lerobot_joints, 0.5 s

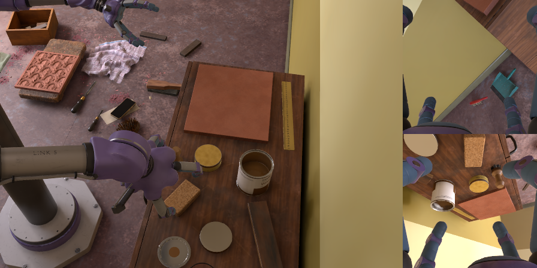R joints -18 110 95 -67 60 76, 574 -524 1064, 31 31 -90, 8 93 35, 137, tips 0 -82 179, 74 0 179, 0 74 179, -74 0 179. L joints -11 36 103 91 -33 44, 634 317 902, 82 -47 -32, -51 -86 -6, 195, tips 0 110 179, 110 0 179, 0 -110 179, -110 0 179. Camera 521 -1077 1960, 15 59 -79, 97 -23 1
{"right_j1.pos": -18.1, "right_j2.pos": 110.1, "right_j3.pos": 95.1, "right_j4.pos": -66.8, "right_j5.pos": 60.2, "right_j6.pos": 76.2, "right_grip.pos": 70, "right_thumb_x.pos": 0.0, "right_thumb_y.pos": -82.4, "right_thumb_z.pos": 179.0, "right_index_x.pos": 74.3, "right_index_y.pos": 0.0, "right_index_z.pos": 179.0, "right_middle_x.pos": 0.0, "right_middle_y.pos": 74.3, "right_middle_z.pos": 179.1, "right_ring_x.pos": -74.3, "right_ring_y.pos": 0.0, "right_ring_z.pos": 179.1, "left_j1.pos": -10.5, "left_j2.pos": 35.8, "left_j3.pos": 103.3, "left_j4.pos": 90.6, "left_j5.pos": -33.3, "left_j6.pos": 44.5, "left_grip.pos": 100, "left_thumb_x.pos": 0.0, "left_thumb_y.pos": 109.8, "left_thumb_z.pos": 178.8, "left_index_x.pos": 109.9, "left_index_y.pos": 0.0, "left_index_z.pos": 178.8, "left_middle_x.pos": 0.1, "left_middle_y.pos": -109.9, "left_middle_z.pos": 178.8, "left_ring_x.pos": -109.9, "left_ring_y.pos": 0.0, "left_ring_z.pos": 178.8}

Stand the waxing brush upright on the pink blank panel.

{"right_j1.pos": -21.1, "right_j2.pos": 102.0, "right_j3.pos": 97.1, "right_j4.pos": -49.3, "right_j5.pos": 45.1, "right_j6.pos": 52.0, "right_grip.pos": 51, "right_thumb_x.pos": 0.0, "right_thumb_y.pos": -63.0, "right_thumb_z.pos": 179.0, "right_index_x.pos": 51.6, "right_index_y.pos": 0.0, "right_index_z.pos": 179.1, "right_middle_x.pos": 0.0, "right_middle_y.pos": 51.6, "right_middle_z.pos": 179.1, "right_ring_x.pos": -51.6, "right_ring_y.pos": 0.0, "right_ring_z.pos": 179.1, "left_j1.pos": -10.6, "left_j2.pos": 35.8, "left_j3.pos": 103.3, "left_j4.pos": 90.6, "left_j5.pos": -33.3, "left_j6.pos": 44.4, "left_grip.pos": 100, "left_thumb_x.pos": 0.0, "left_thumb_y.pos": 109.8, "left_thumb_z.pos": 178.8, "left_index_x.pos": 109.9, "left_index_y.pos": 0.0, "left_index_z.pos": 178.8, "left_middle_x.pos": 0.1, "left_middle_y.pos": -109.9, "left_middle_z.pos": 178.8, "left_ring_x.pos": -109.9, "left_ring_y.pos": 0.0, "left_ring_z.pos": 178.8}
